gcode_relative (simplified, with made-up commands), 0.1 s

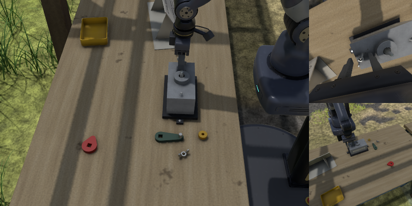R 440 18 110, 1 0 -100, 7 100 0, 47. Base. Camera 471 964 958, 5 -66 -75, -100 -6 -1

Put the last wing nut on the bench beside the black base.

G91 G1 X0.0 Y0.0 Z0.0 A0.1 B-0.1 C-5.4 S7.0
